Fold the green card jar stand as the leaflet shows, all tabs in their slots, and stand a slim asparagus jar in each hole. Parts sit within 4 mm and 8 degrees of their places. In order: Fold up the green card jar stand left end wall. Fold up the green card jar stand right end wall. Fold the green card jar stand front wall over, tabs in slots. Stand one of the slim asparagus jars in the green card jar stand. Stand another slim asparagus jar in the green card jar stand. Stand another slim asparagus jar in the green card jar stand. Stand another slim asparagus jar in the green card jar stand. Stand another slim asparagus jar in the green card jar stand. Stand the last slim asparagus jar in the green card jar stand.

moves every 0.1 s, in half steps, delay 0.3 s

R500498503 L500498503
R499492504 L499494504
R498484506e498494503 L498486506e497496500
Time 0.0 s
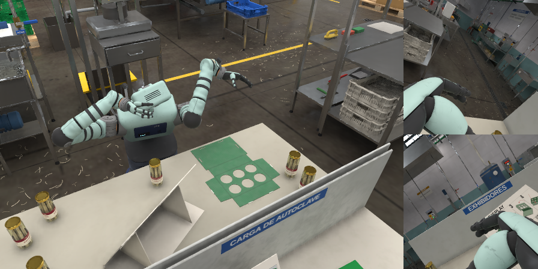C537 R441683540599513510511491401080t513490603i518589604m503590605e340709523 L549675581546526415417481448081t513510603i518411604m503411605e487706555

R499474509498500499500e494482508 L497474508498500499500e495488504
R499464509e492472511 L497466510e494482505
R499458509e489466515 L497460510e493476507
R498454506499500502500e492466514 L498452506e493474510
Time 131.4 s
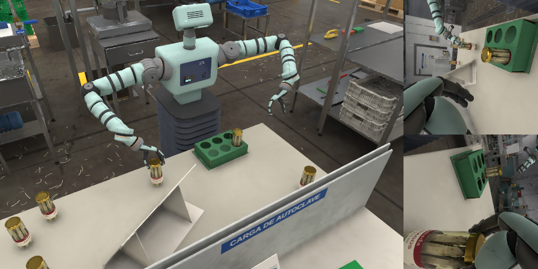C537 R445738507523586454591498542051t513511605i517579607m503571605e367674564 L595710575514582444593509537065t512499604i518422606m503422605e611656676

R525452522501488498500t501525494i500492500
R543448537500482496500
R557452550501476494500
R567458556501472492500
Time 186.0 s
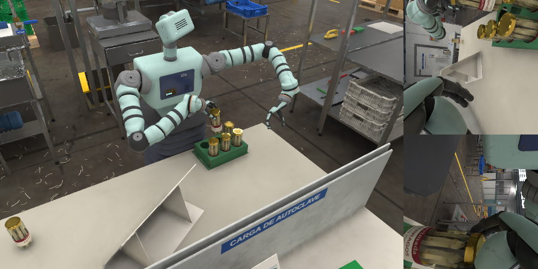C537 R516711569567574503510487599048t514510604i518571606m504569606e433695498 L588711547513582444593510535065t513499605i518422605m503422605e586654645

R497502502t500529494
hold
hold
hold
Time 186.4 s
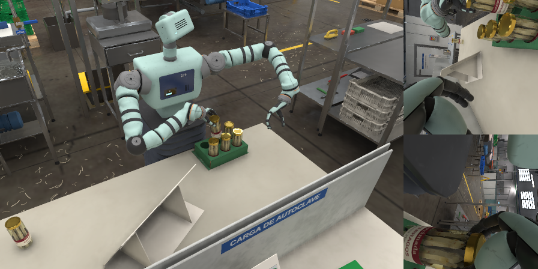C537 R516719569568574503510487599048t514510604i518571606m504569606e429703501 L588711547513582444593510535065t513499605i518422605m503422605e586654645

hold
R493496500
hold
Rt499528493i500482497
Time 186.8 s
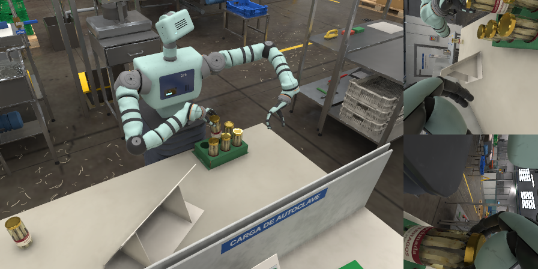C537 R516719569568574503510487599048t514510605i518571606m504569606e429702501 L588711547513582444593510535065t513499605i518422605m503422605e586654645

hold
hold
hold
R500498500
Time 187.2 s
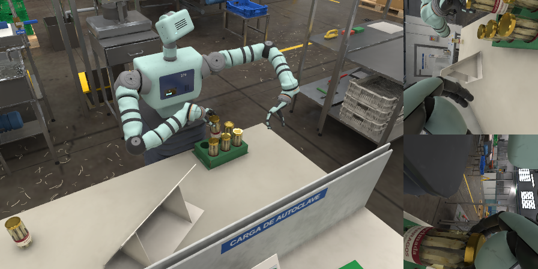C537 R515720569568574503510487599048t513510604i518570606m504569606e429703501 L588711547513582444593510535065t513499605i518422605m503422605e586654645

R504500500
R506500498
R503502498
R497506499t502529494i499483498
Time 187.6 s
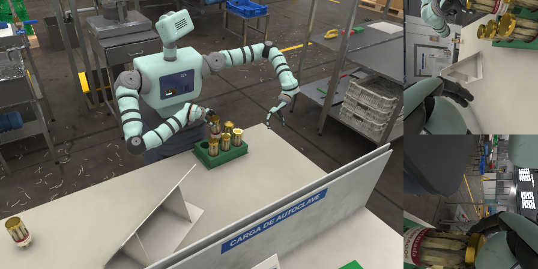C537 R516720568568574503510487599048t512509604i519570605m504569606e429703501 L588711547513582444593510535065t513499605i518422605m503422605e586654645

R496506500500500500500
R492502498
R488498496
R487498494
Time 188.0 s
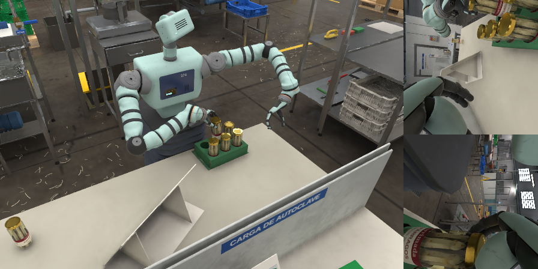C537 R517722568567574503510487599048t512509604i519570605m504569606e429703501 L588711547513582444593510535065t513499605i518422605m503422605e586654645

R491500496
R497504499
R500508500e500514507
R500512500e501514509
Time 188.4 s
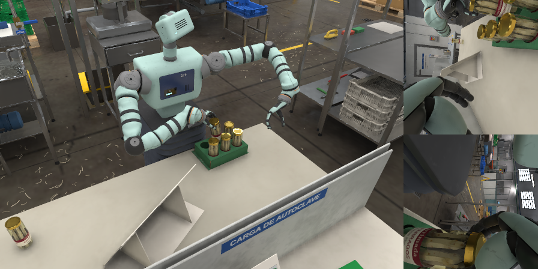C537 R515722567567574503510487599047t512510604i518571606m504569606e427703501 L588711547513582444593510535065t513499605i518422605m503422605e586654645

R499494498e504490495
hold
R496490500
hold
